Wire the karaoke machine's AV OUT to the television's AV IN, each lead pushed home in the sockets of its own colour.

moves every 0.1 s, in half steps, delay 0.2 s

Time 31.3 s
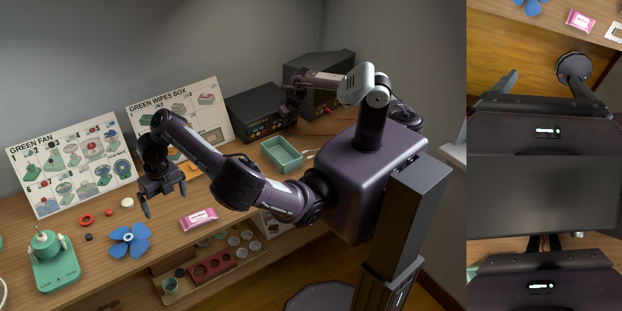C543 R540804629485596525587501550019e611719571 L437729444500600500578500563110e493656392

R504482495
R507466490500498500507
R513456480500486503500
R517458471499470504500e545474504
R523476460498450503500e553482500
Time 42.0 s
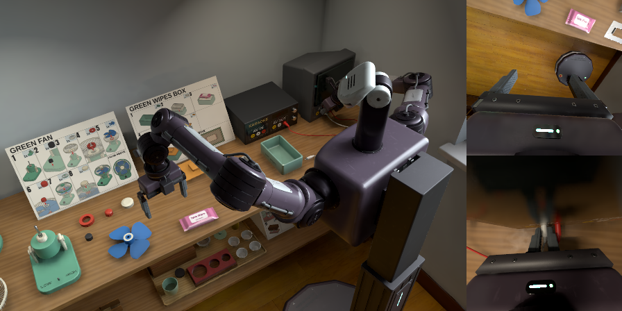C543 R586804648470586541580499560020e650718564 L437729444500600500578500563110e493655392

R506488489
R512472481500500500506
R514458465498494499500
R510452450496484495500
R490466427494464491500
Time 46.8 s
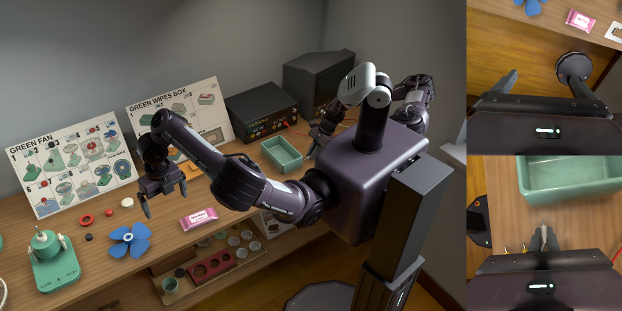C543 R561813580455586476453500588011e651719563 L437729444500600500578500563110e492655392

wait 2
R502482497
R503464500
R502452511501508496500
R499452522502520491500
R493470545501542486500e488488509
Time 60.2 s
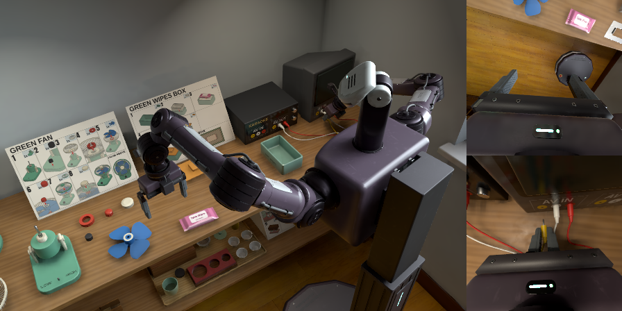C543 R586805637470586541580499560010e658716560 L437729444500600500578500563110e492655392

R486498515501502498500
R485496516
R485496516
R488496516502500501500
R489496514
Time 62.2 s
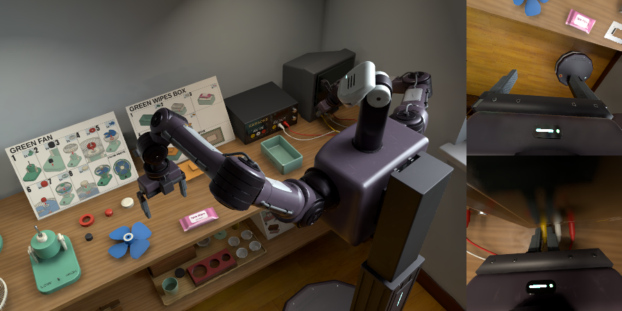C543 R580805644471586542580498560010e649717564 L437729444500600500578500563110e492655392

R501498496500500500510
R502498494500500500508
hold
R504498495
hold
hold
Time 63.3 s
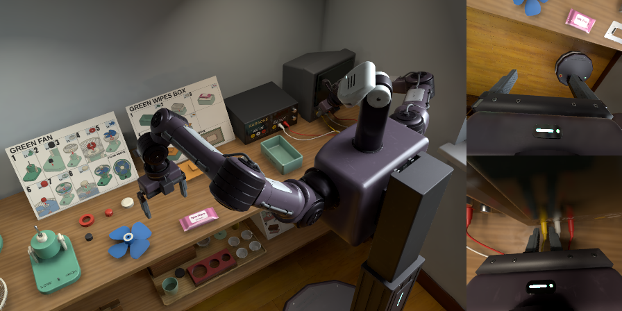C543 R582801642471586541580499560018e653716563 L437729444500600500578500563110e492655392

R512472411493454490500
R504498390490434487500
R498510380490424487500
R495510378490420490500
R495506375491420496500
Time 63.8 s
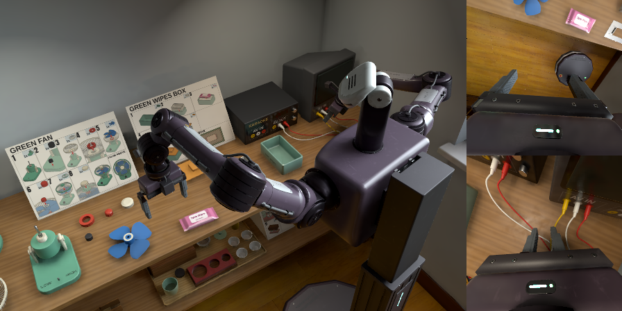C543 R584796617465591520543497590025e664713556 L437729444500600500578500563110e492655392

R496500374492420501500
R499492373492422507500
R499490376494424511500
R500496387495430514500
R503506404495440516500
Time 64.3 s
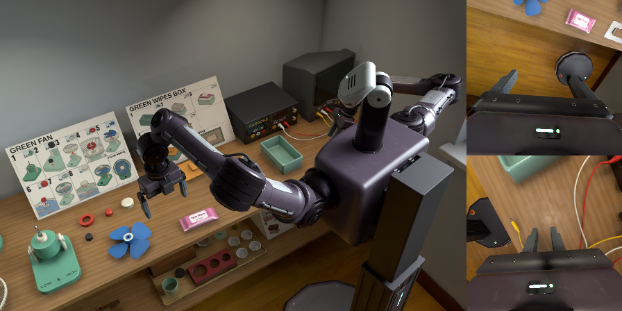C543 R583795584460591487472501596025e669712551 L437729444500600500578500563110e492655392

R504518438496462512500
R503524470498482506500
R501518488
R501510496
R501504498
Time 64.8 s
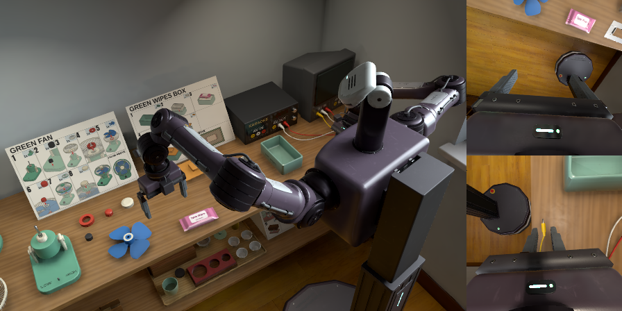C543 R584800570459587472443500582025e671713550 L437729444500600500578500563110e492655392

hold
hold
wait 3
R498510496
R496520492499498502500
R493532490
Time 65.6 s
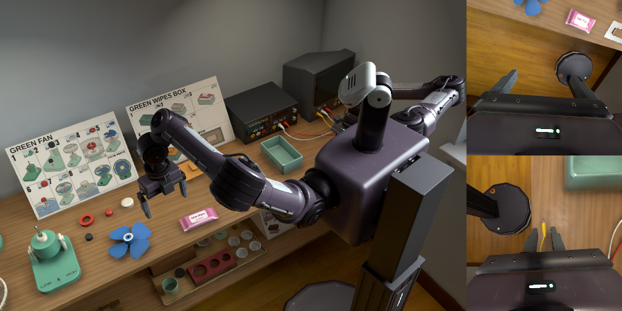C543 R584800570459587472444500583025e670713550 L437729444500600500578500563110e492655392

R490540490
R493538492
R498532496
R500522497
R501514498
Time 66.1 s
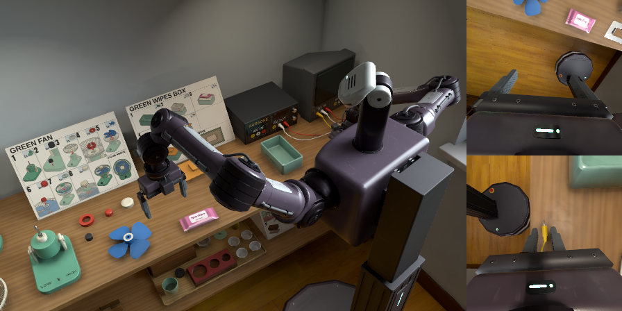C543 R582810568459586471443500582025e667715553 L437729444500600500578500563110e492655392

hold
R501502498
R501500498502500501474
hold
hold
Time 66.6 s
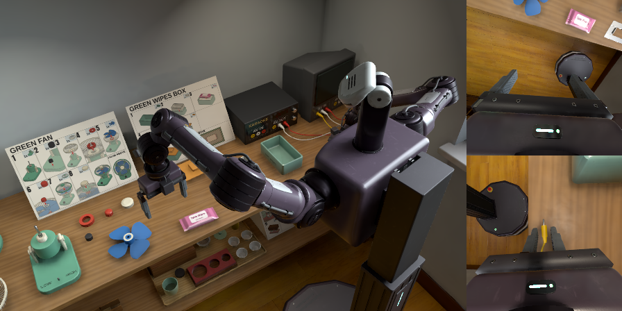C543 R582813568459586471443500582025e667716553 L437729444500600500578500563110e492655392

hold
hold
hold
hold
hold
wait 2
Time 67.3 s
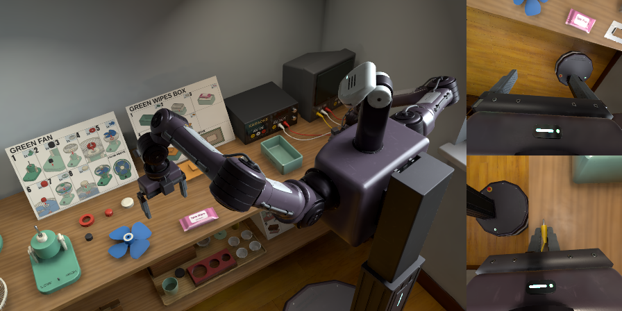C543 R582813567458586471443500582011e667716553 L437729444500600500578500563110e492655392

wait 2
R500480500
R499460502500502500500
R492440504498508499500
R482432511497520498500
R463442529495540494500
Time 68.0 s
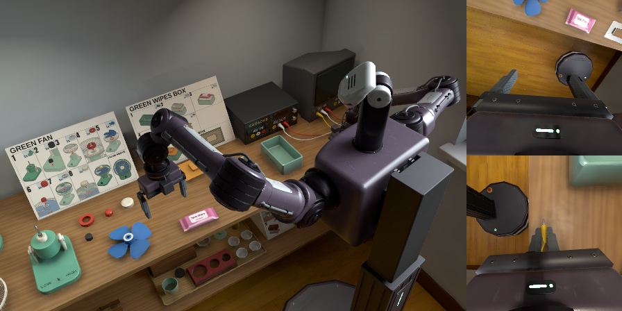C543 R582807568458586472444500583010e669714551 L437729444500600500578500563110e492655392

R446462547494556488500
R435478559494564485500
R431486561495568486500
R430488562500570490500
R432486563503570492500e437506540
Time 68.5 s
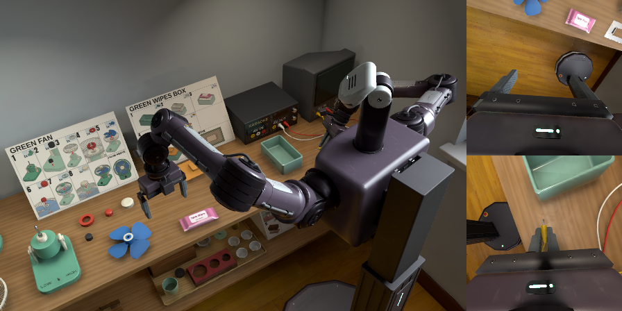C543 R568796580457590488487508599010e661715557 L437729444500600500578500563110e492655392

R433486562504570495500e430502539
R432484563505572496500e421504538
R430484562508572499500e415504536
R430486562512570504500
R433494562514562505500
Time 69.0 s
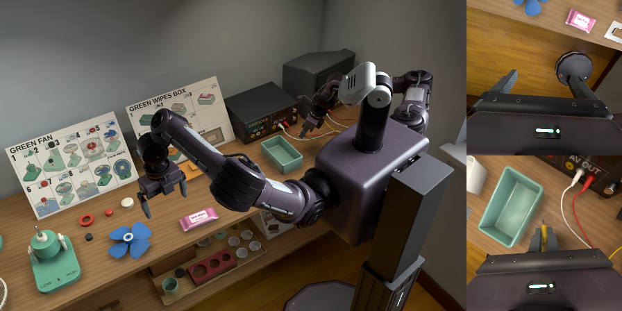C543 R549792597464592517552505585010e642716567 L437729444500600500578500563110e492655392

R440502555514554508500
R460516540510536507500
R479522524506518505500
R495518514
R501512506
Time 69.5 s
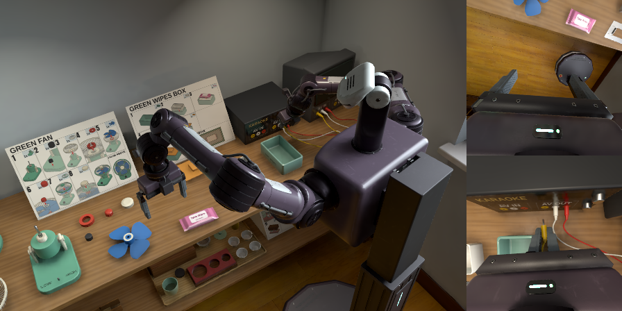C543 R533794611473587541585501552010e624720571 L437729444500600500578500563110e493656392

hold
hold
hold
hold
hold
hold
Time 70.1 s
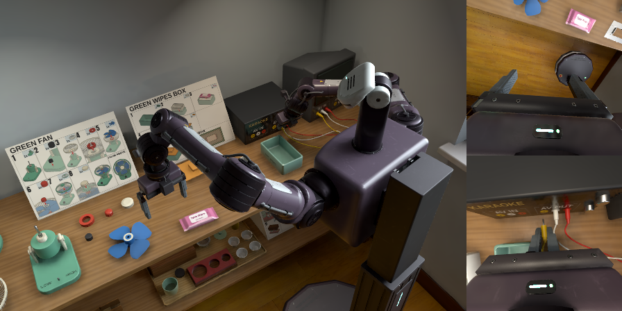C543 R532796613473587542586501551010e623720571 L437729444500600500578500563110e493656392

R499508504
R497520510
R495532514500502500500
R493536515
R495528514
R496514512500500500500
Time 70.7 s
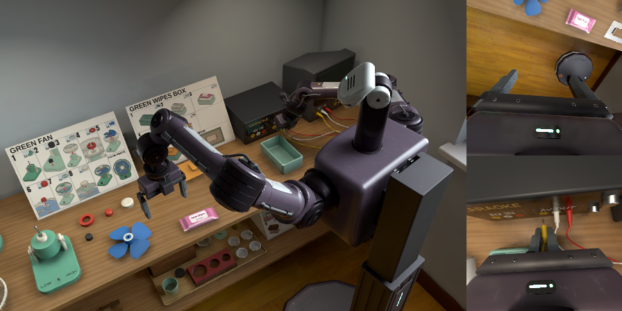C543 R531802616474587542586501550010e620723571 L437729444500600500578500563110e492656392

R496504512
R493500512
R491496516502500501500e477494500
R491496518
R490496520503500502500
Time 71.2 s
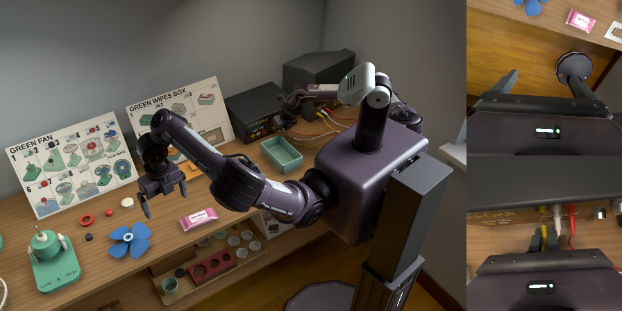C543 R529805619474587542586501550010e617724570 L437729444500600500578500563110e492655392

R489494522
R487494523
R489494522
R491494518
hold
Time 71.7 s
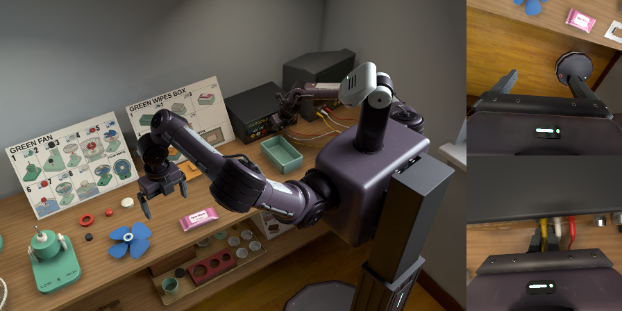C543 R528805621475587542586501551010e614723570 L437729443500600500578500563110e492655392

hold
R498496506
R502498497502502504500
R504498495
R504498495
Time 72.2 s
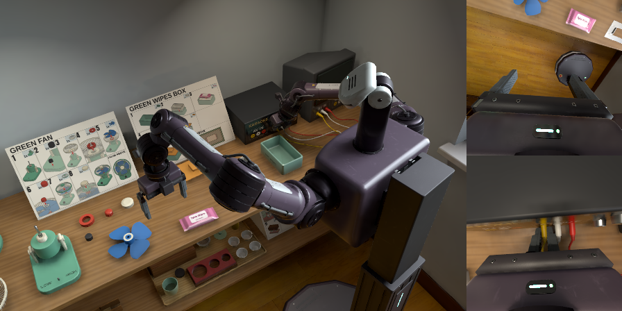C543 R528805621474587542586501550010e615724570 L437729444500600500578500563110e492655392

hold
hold
R504498495500500500510
R504498495500500500508
hold
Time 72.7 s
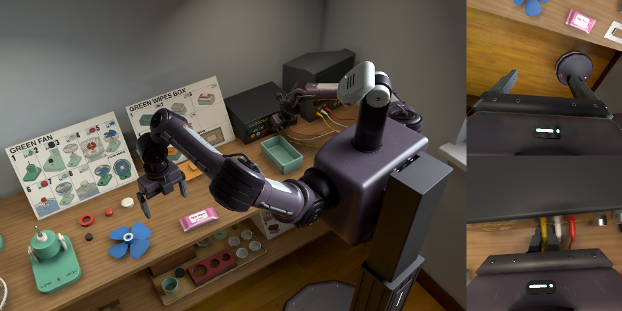C543 R528805621474587542587502550010e616724571 L437729444500600500578500563110e492655392

hold
R504494498
R506482492
R512460484498500499540
R516426479497500500540
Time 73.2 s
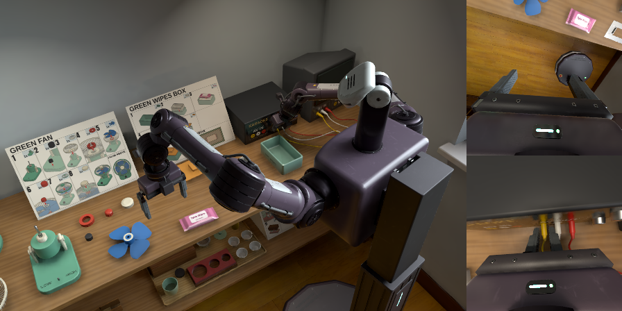C543 R528803620474587542587502550018e617723571 L437729444500600500578500563110e492655392

R517394481496500502540e522458504
R516376482497502500540e512448504
R514370485500504497540e499448504
R513380480502500497540e498452503
R511400473503498500540e507444498
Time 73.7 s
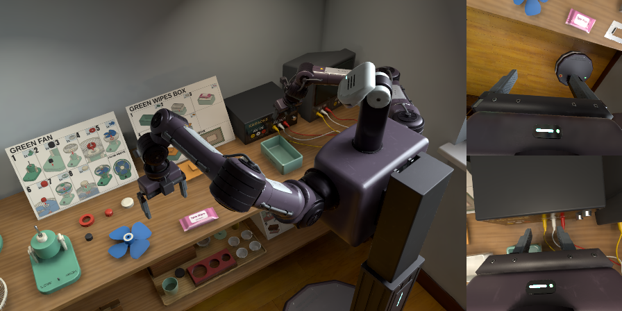C543 R532775616474587541587502549066e622712571 L437729444500600500578500563110e492655392

R509434479502498501530e504458498
R507466490e498476499
R505488496e498488499
hold
hold
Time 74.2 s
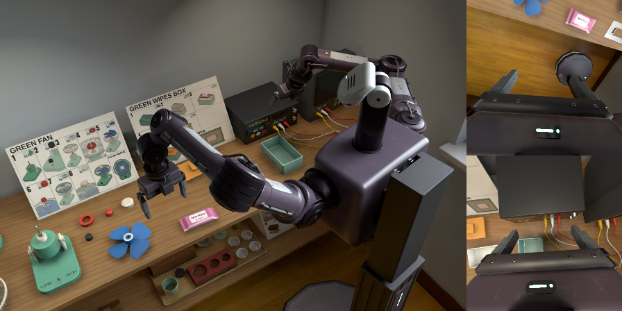C543 R534760611474587542586502550110e624703571 L437729443500600500578500563110e492655392

hold
hold
hold
hold
hold
hold
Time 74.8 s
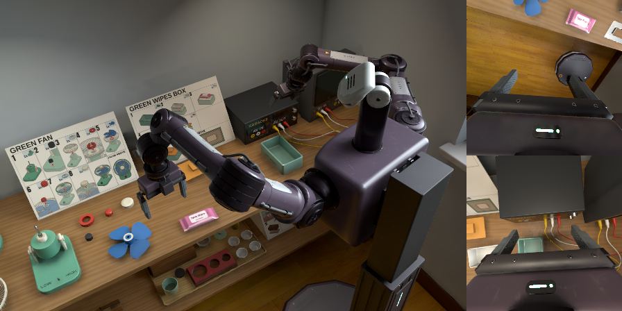C543 R534760611474587542586502550110e624703571 L437729444500600500578500563110e492655392

hold
hold
hold
hold
hold
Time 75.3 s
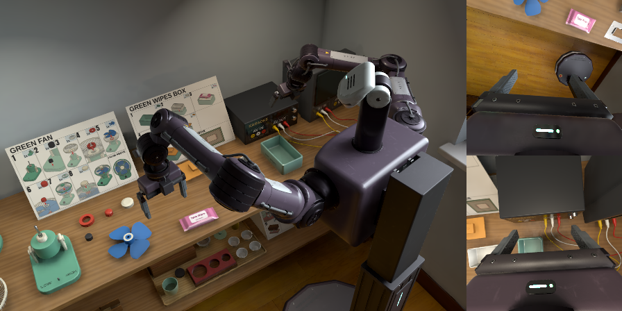C543 R534760611474587542586502550110e624703571 L437729444500600500578500563110e492655392

done
